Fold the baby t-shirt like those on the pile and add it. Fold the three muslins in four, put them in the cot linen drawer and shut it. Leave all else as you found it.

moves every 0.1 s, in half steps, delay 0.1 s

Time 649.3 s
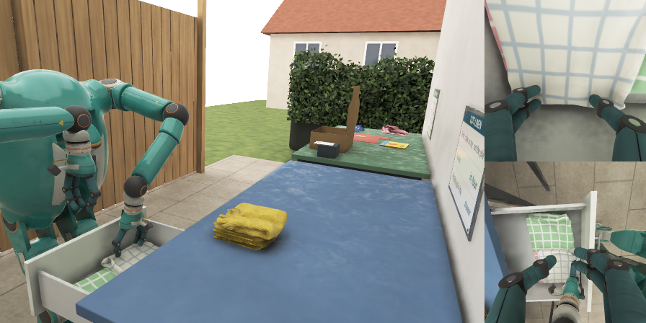C515 R393591461500600500411500545026t500478646i512521647m488521647e347530402 L404646506480597510455500410070t500543646i512457647m488457646e440538548

L505450497499498498500t500497500i500505500m500505500
L511440499498496496500t500496500i500505500m500505500
L516432501498494496500t500496500i500503500m500503500
L518426505498494496500t500495500i500503500
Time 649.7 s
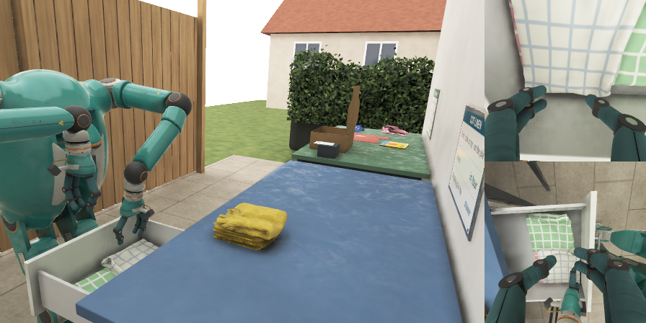C515 R393591461500600500411500545026t500478646i512521647m488521647e347530402 L407633505482598509457500410058t500539646i512464647m488465646e442529550

L520424508500494496500i500503500m500503500
L521428507499494494500t500486497i500511498m500510498e506436522
L525436510499492494500t500496499i500503499m500503499e503440525
L526442516499486494500t500501500i500498500m500498500
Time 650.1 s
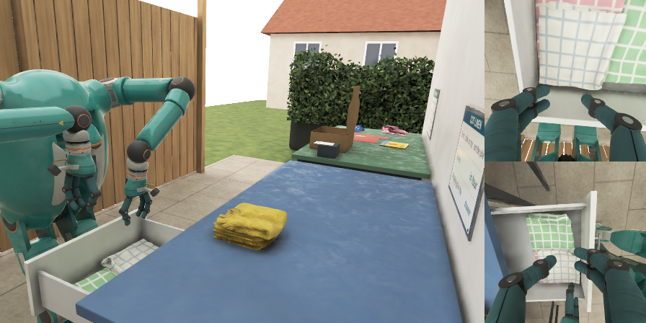C515 R393591461500600500411500545026t500478646i512521647m488521647e347530402 L412616507486599507463501407040t500529644i512472646m488472645e445512557

L530444521499480494500m500495501
L534448530499478494500
L540448536497478495500
L543452544497478495500
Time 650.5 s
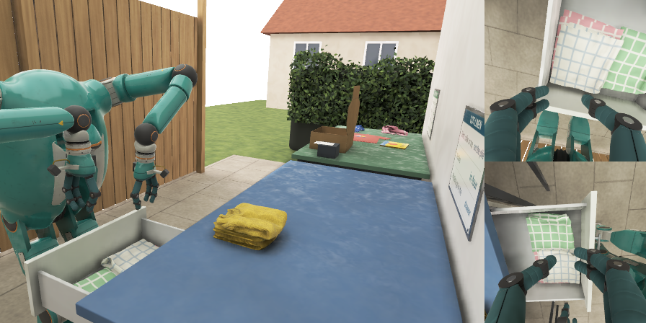C515 R393591461500600500411500545026t500478646i512521647m488521647e347530402 L419605512490599504476502403049t500534645i512467646m488468646e445504565

L547454551499476494500
L552456557499476494500
L554458561498478492500e490462580
L556462566498478492500e485468585
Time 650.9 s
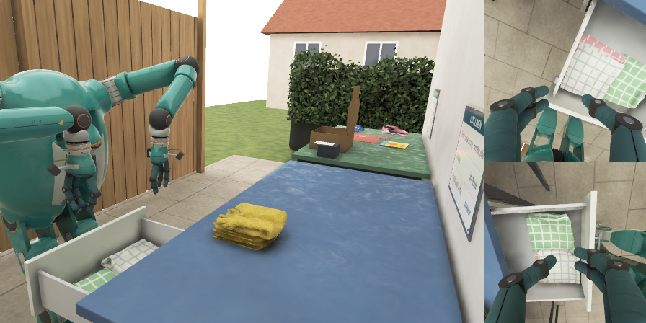C515 R393591461500600500411500545026t500478646i512521647m488521647e347530402 L430595524495600501493501400049t500534645i512467646m488467646e445496582

L557464568499478494500e483478584
L550472558500482496500
L537484544500488496500
L519492522501494497500
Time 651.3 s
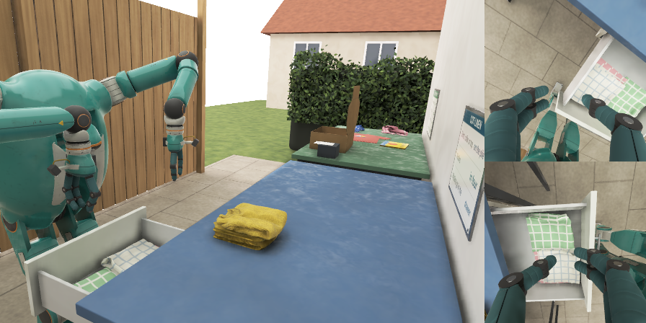C515 R393591461500600500411500545026t500478646i512521647m488521647e347530402 L442588538500600499509499400050t500534645i512467646m488467646e441491602

L505498506
hold
hold
B499500500
B492502500
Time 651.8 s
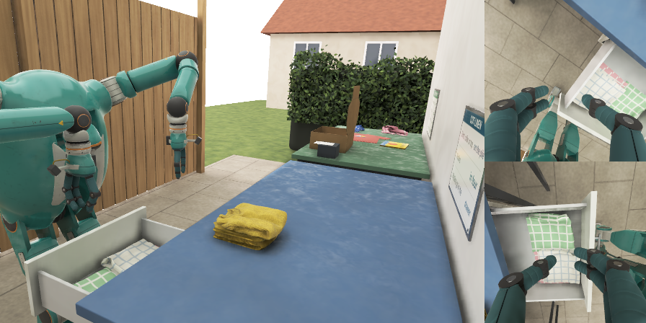C515 R393591461500600500411500545026t500478646i512521647m488521647e347530402 L443588539500600500510500400050t500534645i512467646m488467646e441491603

B479506500
B464509500
B453511500
B446513499
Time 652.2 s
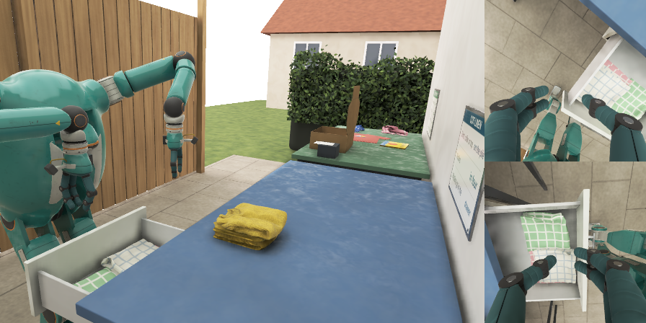C515 R385591468500600500411500545026t500478646i512521647m488521647e336530411 L435588546499600500510500400050t500534645i512467646m488467646e430490612

B445514499
B449513500
B458510500
B470507500
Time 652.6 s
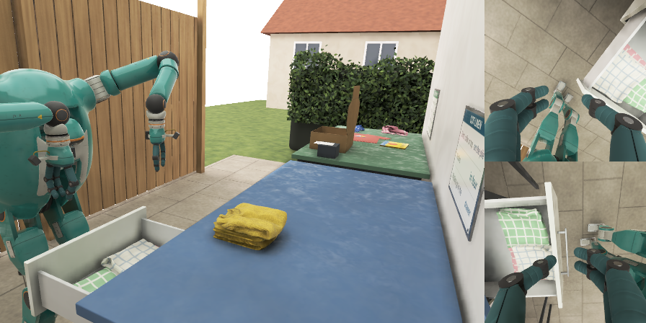C515 R367590482500600500411500545026t500478646i512521647m488521647e321530423 L417588560500600500509500400050t500534645i512467646m488467646e416491623

B485503500
hold
hold
hold
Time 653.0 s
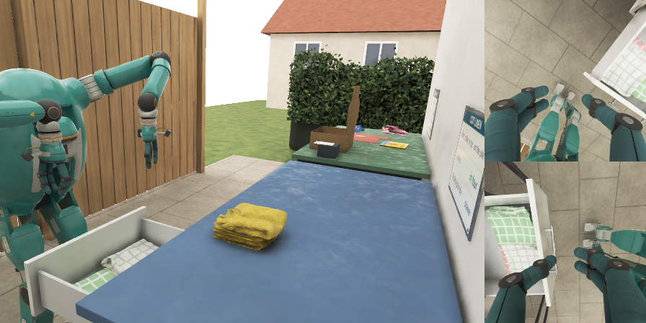C515 R361591487500600500411500545026t500478646i512521647m488521647e315530428 L411588565500600500509500400050t500534645i512467646m488467646e409491629

hold
hold
hold
hold
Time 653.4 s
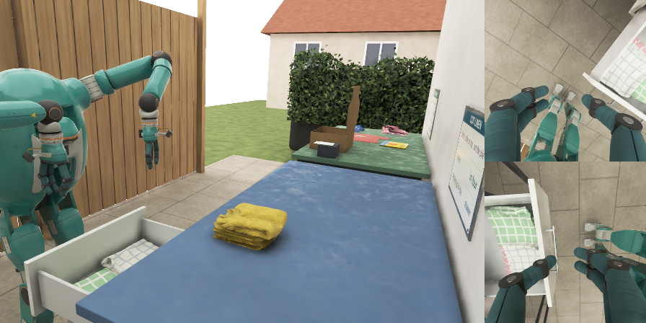C515 R361590487500600500411500545026t500478646i512521647m488521647e315530428 L411588565500600500509500400050t500534645i512467646m488467646e409490628

hold
hold
hold
E495492
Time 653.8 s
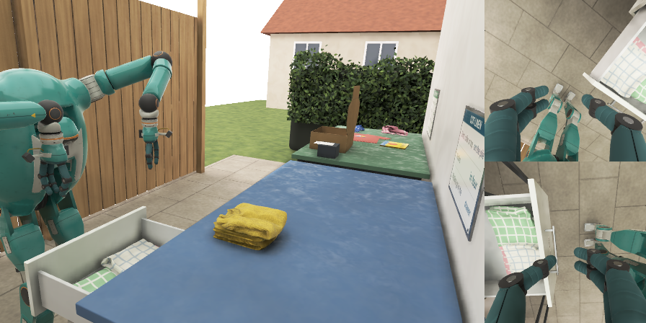C515 R361591487500600500411500545026t500478646i512521647m488521647e315530428 L411588565500600500509500400050t500534645i512467646m488467646e409491628

E485477
E476464
E477466
hold
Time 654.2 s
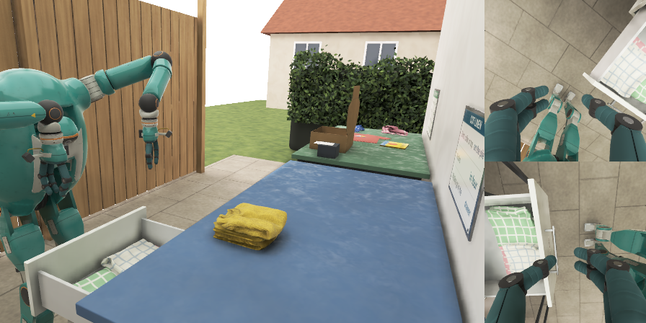C515 R361591487500600500411500545026t500478646i512521647m488521647e315530428 L411588565500600500509500400050t500534645i512467646m488467646e409491628

hold
hold
hold
hold
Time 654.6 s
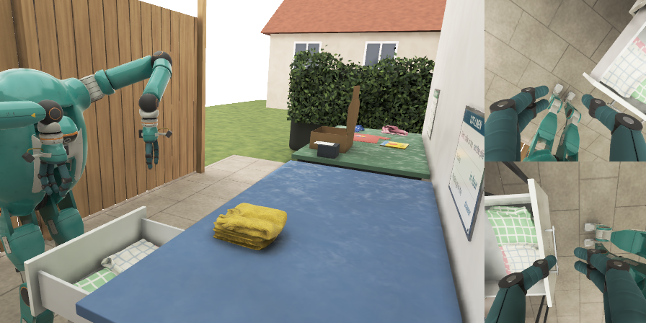C515 R361591487500600500411500545026t500478646i512521647m488521647e315530428 L411588565500600500509500400050t500534645i512467646m488467646e409491628

hold
R500502500t500502500i500499500m500499500
R499508503501506497500t500506500i500495500m500494500
R499516506500514493500
R498526508498522489500t500506500i500495500m500494500
R499534510499528487500t500506500i500495500m500494500
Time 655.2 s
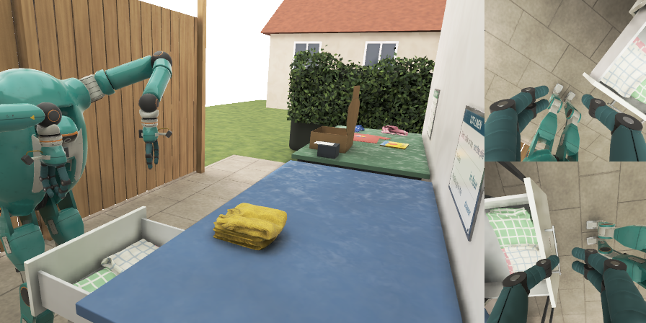C515 R361594488505600499416504553016t500484646i512517647m488516647e314533428 L411588565500600500509500400050t500534645i512467646m488467646e409490628

R499538510499530487500t500506500i500495500m500494500
R497538511499530487500t500506500i500495500m500494500
R497538511498530485500t500506500i500494500m500494500
R498538508498532485500t500506500i500494500m500494500
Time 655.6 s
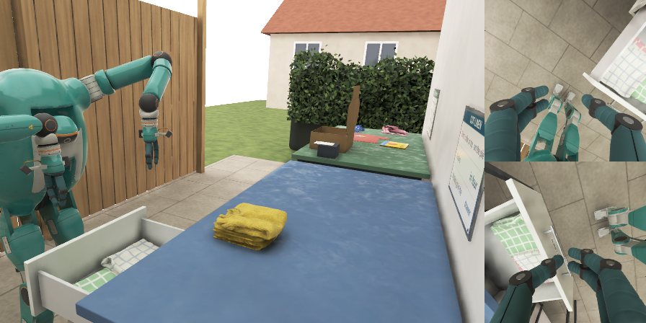C515 R361601490513599497429512569004t500490646i512512647m488510647e313538428 L411588565500600500509500400050t500534645i512467646m488467646e409491628

R499536510501532486500i500494500m500495500
R499536510501530486500t500502499i500498499m500498499
R498538508499528484500t500507496i500494497m500494497
R498538508502526480500t500512493i500491495m500490495
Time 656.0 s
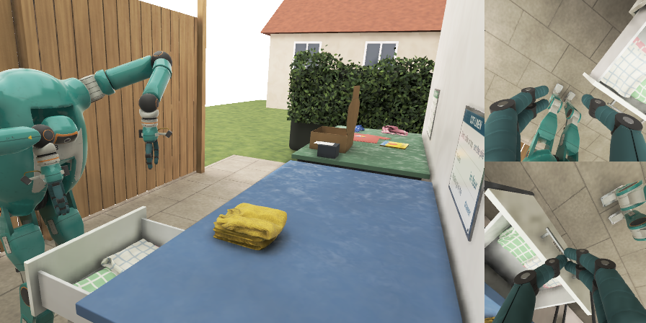C515 R361609492523597492449519584000t500495645i512506646m488506647e313547430 L411588565500600500509500400050t500534645i512467646m488467646e409490628

R498536508503524477500t500522487i500483492m500482491
R497536507504524476500t500516492i500488495m500487494
R497536507503522475500t500508496i500494498m500492497
R498534508503522475500t500501500i500499500m500498500
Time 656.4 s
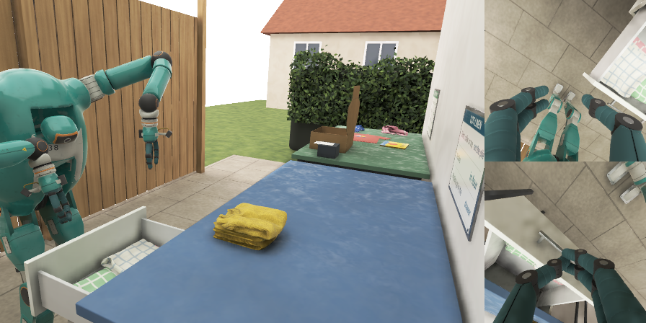C515 R361618494539591488472524593000t500498644i512504645m488503646e306560433 L411588565500600500509500400050t500534645i512467646m488467646e409491628

R498536508504522476500t500499500i500501500m500499500
R500536507506522475500t500499500i500501500m500499500
R500536507505524474500m500499499
R499536506503524475500t500501499
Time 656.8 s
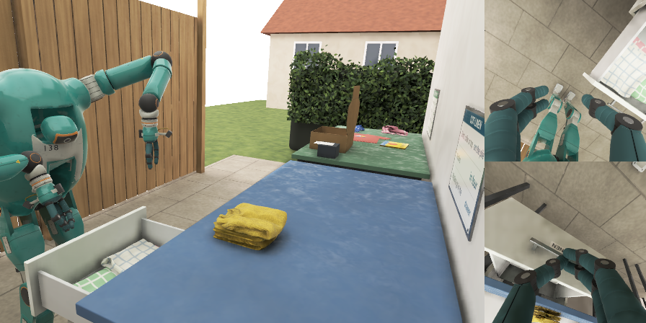C515 R361625495551584484490524597000t500496644i512505646m488504647e301568436 L411588565500600500509500400050t500534645i512467646m488467646e409491628

R500536507505522474500
R503536505505520474500i500499500
R505538504507518472500
R508538502508516471500
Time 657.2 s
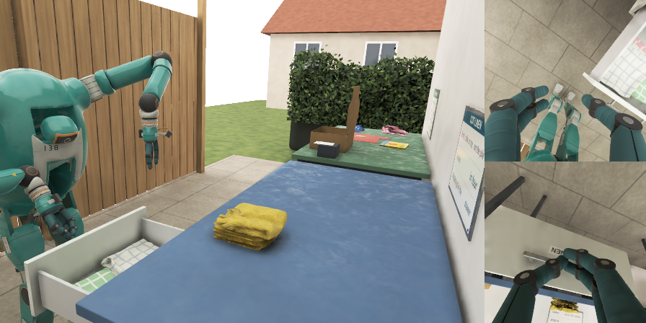C515 R361633496564574478511520597000t500496644i512505646m488504646e293579442 L411588565500600500509500400050t500534645i512467646m488467646e409491628

R512540500508514471500
R514540501507514470500
R516538499507516470500
R518534496508516471500
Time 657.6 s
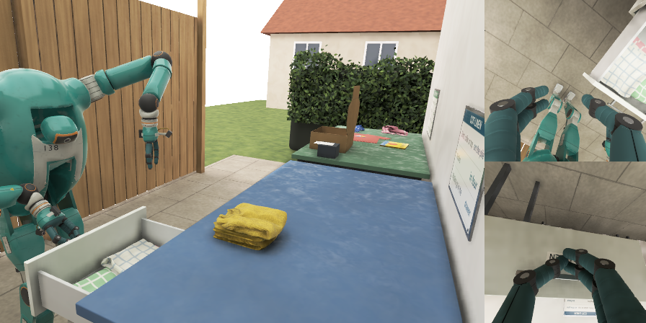C515 R365642496577558472528508596000t500496644i512505646m488504646e283588450 L411588565500600500509500400050t500534645i512467646m488467646e409491628

R520528495508512474500
R523524495504510476500e501520525
R531518490499508479500
R536514485495506484500
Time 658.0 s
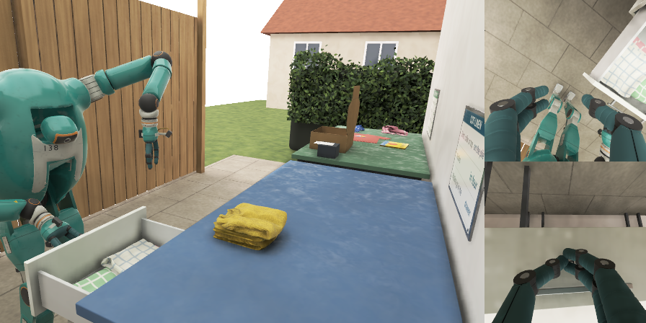C515 R369647495583546468536500593000t500496644i512505646m488504646e282592455 L411588565500600500509500400050t500534645i512467646m488467646e409491628

R531510486495504489500
R524506490496502490500
R513504494
hold
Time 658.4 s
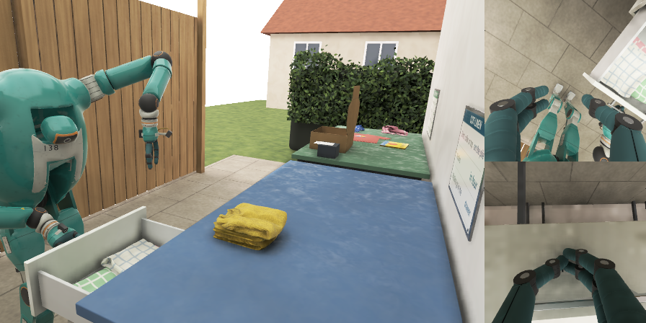C515 R376649493586537465538500592000t500496644i512505646m488504646e285595459 L411588565500600500509500400050t500534645i512467646m488467646e409490628

hold
R503500498
R509500495
R513500494
R515500493
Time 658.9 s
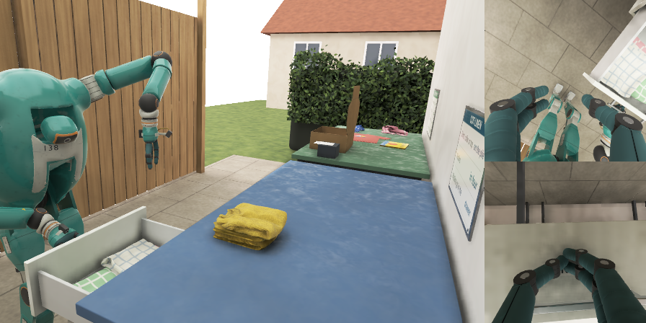C515 R377649492586537465538500592000t500496644i512505646m488504646e286595459 L411588565500600500509500400050t500534645i512467646m488467646e409491628

R517498490
R524498485
R529498482
R534496479m500502502
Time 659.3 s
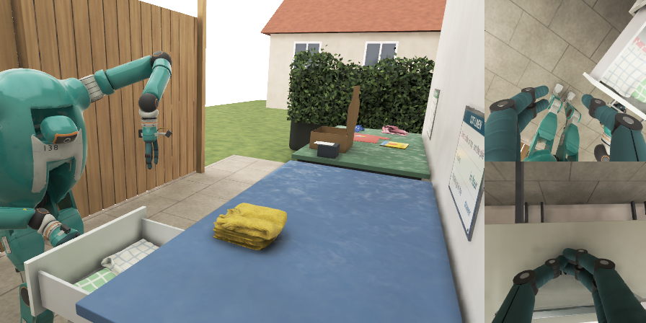C515 R378649492586538465538499593000t500496644i512505646m488502644e288595459 L411588565500600500509500400050t500534645i512467646m488467646e409490629

R533496477t500501500
R533496477
R532496480e525492494
R532496480
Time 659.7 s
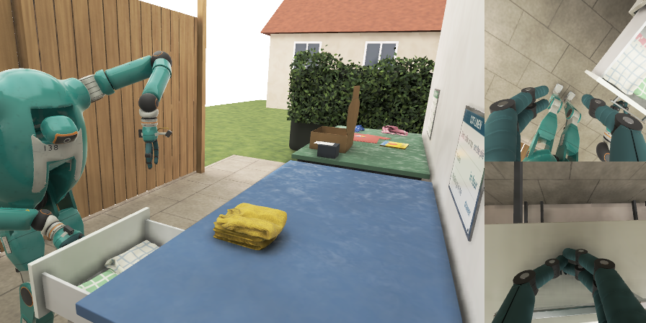C515 R382649490586538465538500593000t500495644i512505646m488502644e290594458 L411588565500600500509500400050t500534645i512467646m488467646e409490629

R528496481
R525496483t500500499
R521496485m500502502
hold
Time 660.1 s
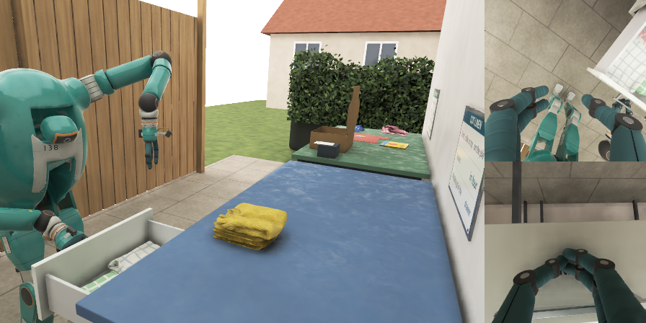C515 R385649489586538465538500593000t500495644i512504646m488502644e292593458 L411588565500600500509500400050t500534645i512467646m488467646e409490628

hold
hold
R523496484m500503503
R531496478
R542496472
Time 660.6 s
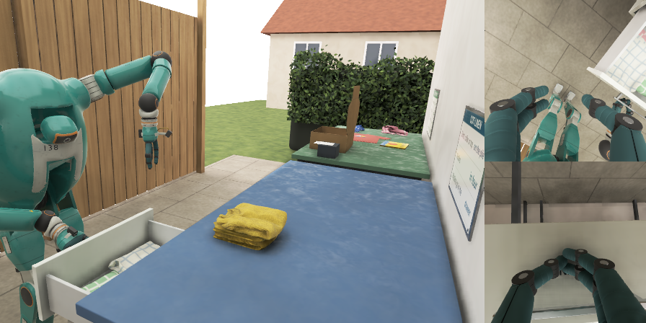C515 R386649488586538466537499593000t500495644i512504646m488502643e292593458 L411588565500600500509500400050t500534645i512467646m488467646e409490628

R549496470
R553496468
R553494468500504500500
R553494468
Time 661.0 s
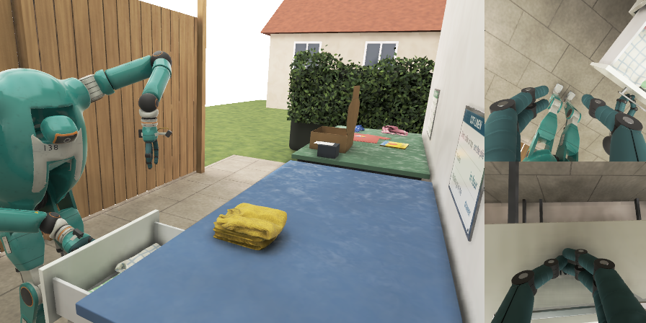C515 R393649484586538465538500593000t500495644i512504646m488502643e298592458 L411588565500600500509500400050t500534645i512467646m488467646e409490628

R553494468
R553494468t500500499m500504503e537486496
R553494468t500499500
R553494468
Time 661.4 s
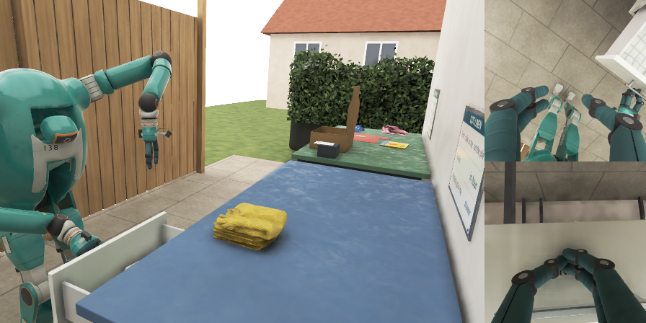C515 R401649481585538465538500592000t500495644i512504646m488502644e302591458 L411588565500600500509500400050t500534645i512467646m488467646e409490628

R553494468
R553494468
R552494466500502500500m500504503
R553492465
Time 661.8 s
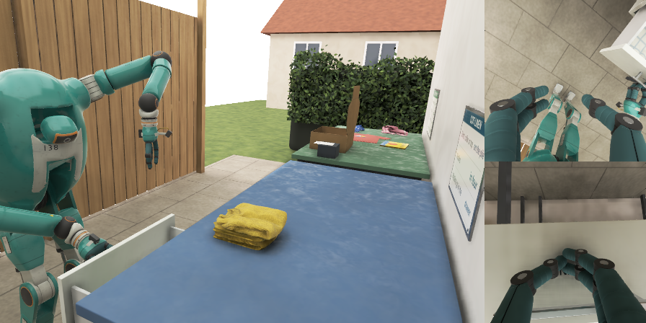C515 R410649476585538465538500592000t500494644i512504646m488502643e309590459 L411588565500600500509500400050t500534645i512467646m488467646e409490628

R555492467
R553492468
R550492467
R552492466t500501500
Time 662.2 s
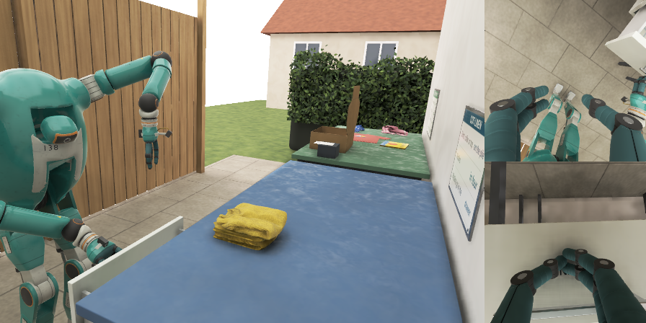C515 R417650473585539465538500592000t500494644i512504646m488502643e313589460 L411588565500600500509500400050t500534645i512467646m488467646e409490628

R552492466
R552492466500504500500e543482509
R553492468
R553492468
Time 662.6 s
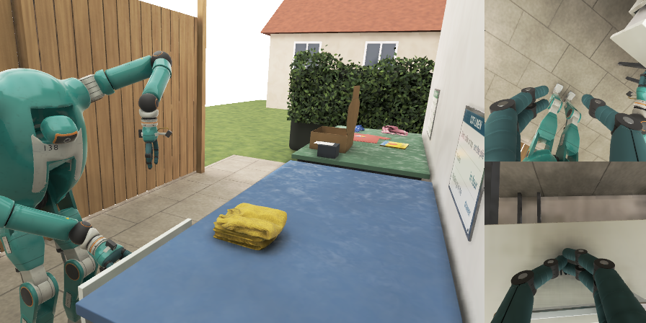C515 R426650468585539464539499592000t500494644i512504646m488502643e321586463 L411588565500600500509500400050t500534645i512467646m488467646e409490628

R550492467
R550490467
R550490467
R552490466
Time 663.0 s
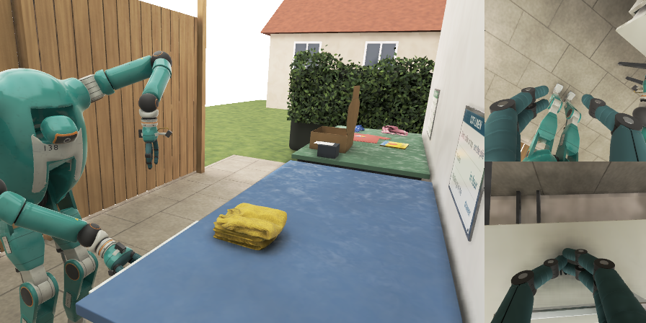C515 R434650465585539464539499592000t500494644i512504646m488503643e326585466 L411588565500600500509500400050t500534645i512467646m488467646e409490628

R550490467
R542490472
R532490476
R523490481
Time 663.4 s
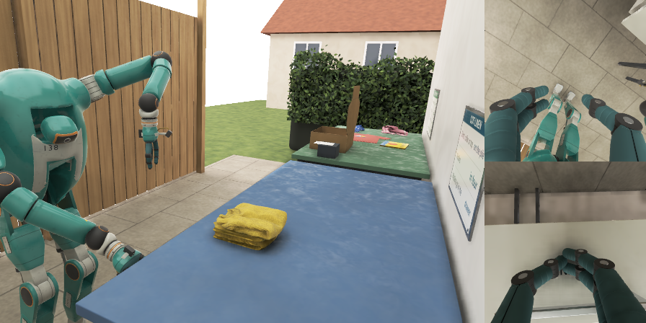C515 R441650461585539464539500592000t500494644i512504646m488503643e332583471 L411588565500600500509500400050t500534645i512467646m488467646e409490628

hold
hold
hold
R517490485
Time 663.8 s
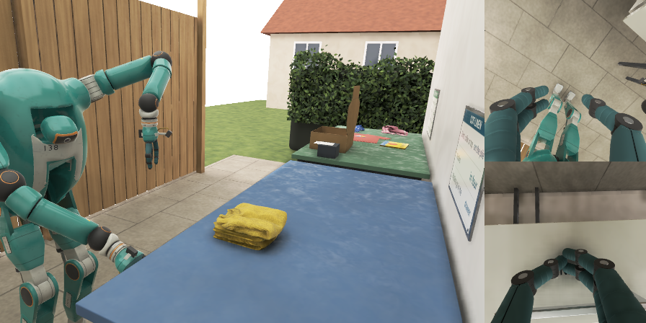C515 R443650460585539464539499592000t500494644i512504646m488503643e334583473 L411588565500600500509500400050t500534645i512467646m488467646e409490628

R522490482
R525490480
R523490481
R519490481
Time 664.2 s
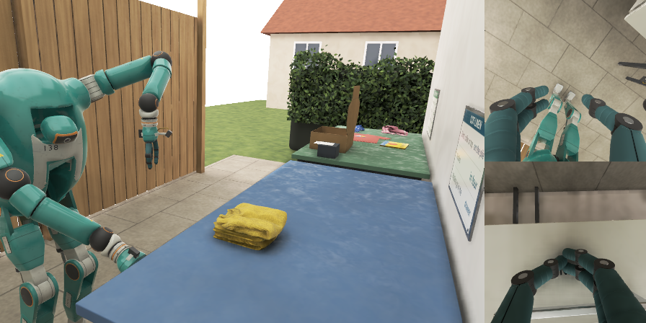C515 R445650459585539464539500592000t500494644i512504646m488503643e337582476 L411588565500600500509500400050t500534645i512467646m488467646e409490628

hold
R510490487
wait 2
R514490484
R517490482
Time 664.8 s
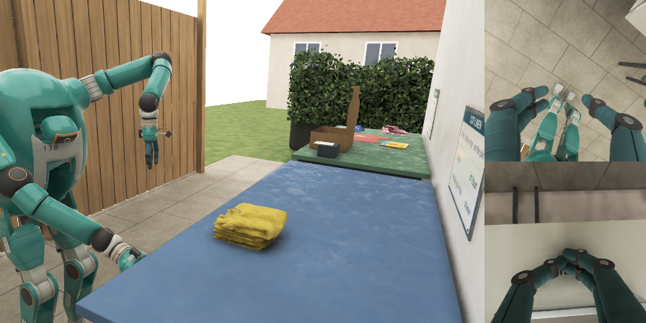C515 R446650458585539464539500592000t500494644i512504646m488503643e337581476 L411588565500600500509500400050t500534645i512467646m488467646e409490628

R520490483
R518490484
R514490484m500503503
hold
